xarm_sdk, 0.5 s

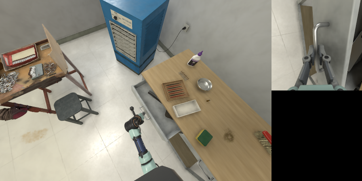R 312 -128 51, 20 -53 -83, 7 -83 55, 9. Base. Camera 251 -26 868, 33 -16 -93, -43 -90 0
arm.set_servo_cartesian([312.0, -128.0, 50.5, 146.5, -7.6, 9.7])
arm.set_gripper_position(80)
base.move(0.0, 0.0, 0.0)

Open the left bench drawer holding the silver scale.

arm.set_servo_cartesian([301.0, -5.9, 49.6, 147.7, -7.9, 10.3])
arm.set_gripper_position(4)
base.move(0.0, -0.3, 0.0)
